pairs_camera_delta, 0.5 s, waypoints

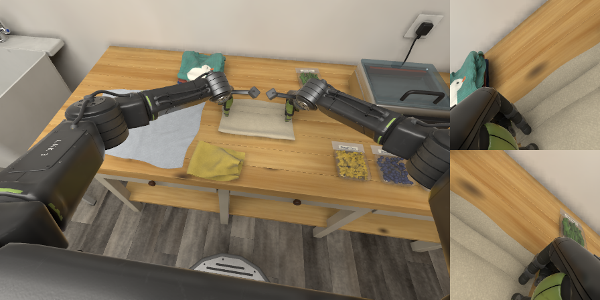R 227 -126 766, 1 54 84, 13 -83 54, 5, tips 15 32 125, 16 60 126, 6 44 74, -10 40 66, -21 39 60. L 9 -147 781, 2 55 84, -12 83 -54, 5, tips 15 -32 124, 16 -60 125, 6 -44 74, -10 -40 66, -22 -39 60. Base. Head 8 56. Camera 1426, 0 -55 -83

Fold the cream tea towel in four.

R: position x=+2 y=-3 z=+7 rotation rx=-0.4 ry=+0.2 rz=+0.1 grip=+75 thumb thumb_x=+1 thumb_y=-50 thumb_z=-5 index index_x=+1 index_y=+52 index_z=-6 middle middle_x=+0 middle_y=+0 middle_z=+0 ring ring_x=+0 ring_y=+0 ring_z=-1 little little_x=+0 little_y=+0 little_z=+0 | L: position x=+0 y=-3 z=+7 rotation rx=-0.2 ry=-0.1 rz=+0.1 grip=+74 thumb thumb_x=+2 thumb_y=+49 thumb_z=-5 index index_x=+1 index_y=-50 index_z=-5 middle middle_x=+0 middle_y=+0 middle_z=+0 little little_x=+1 little_y=+0 little_z=-1 | base forward=+0 left=+0 turn_left=+0.0 | head pan=-0.1 tilt=+0.0
